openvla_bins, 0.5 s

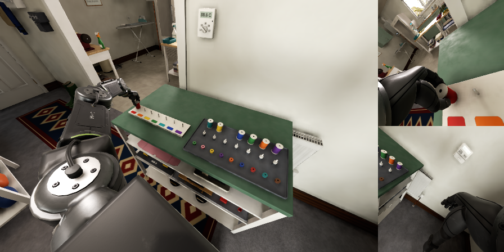R 536 255 138, 0 70 72, 61 -57 55, 81, tips 13 -10 103, 18 89 104, 3 90 105, -11 90 102, -24 88 86. L -351 -153 847, 0 69 72, -7 72 -69, 23, tips 12 -20 104, 20 -57 106, 5 -55 105, -9 -35 47, -18 -35 43. Base. Head 38 46. Camera 560, 0 -70 -72

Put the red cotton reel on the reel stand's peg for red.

128 128 128 128 128 128 255 128 128 128 128 128 128 128 128 128 128 128 128 128 128 128 128 130 130 128 128 128 74 126 143 132 129 119 130 128 121 130 128 128 128 128 128 128 128 128 128 128 128
